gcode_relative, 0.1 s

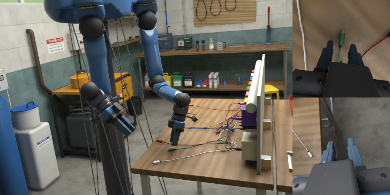R 392 -388 252, 65 20 -73, 30 -95 0, 28. L 366 -36 51, -20 -19 -96, -68 73 0, 34. Base. Camera 1128 -1192 681, -60 76 -27, 80 59 -10

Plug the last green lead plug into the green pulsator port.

T2 G91 G1 X-0.9 Y-1.5 Z-8.0
